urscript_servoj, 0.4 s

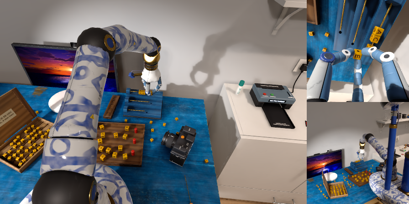R joints -4 58 -30 67 32 59 -15, 655 -118 126, 7 1 -100, 97 -24 7, 18, tips 0 -17 147, 16 9 147, -14 8 146. Torso joints 589. Base. Camera -78 -167 731, 73 3 -68, 7 -100 3
servoj([-0.0747, 1.0134, -0.5302, 1.1737, 0.5512, 1.0222, -0.2661])
rq_move(223)
set_thumb([0.000, -0.017, 0.147])
set_index([0.016, 0.009, 0.147])
set_middle([-0.014, 0.008, 0.146])
set_torso([0.589])
set_base([0.000, 0.000, 0.0000])

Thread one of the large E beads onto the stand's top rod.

servoj([0.0124, 1.1421, -0.5308, 0.9121, 0.5573, 1.1260, -0.1843])
rq_move(250)
set_thumb([0.000, -0.013, 0.145])
set_index([0.010, 0.006, 0.144])
set_middle([-0.009, 0.005, 0.144])
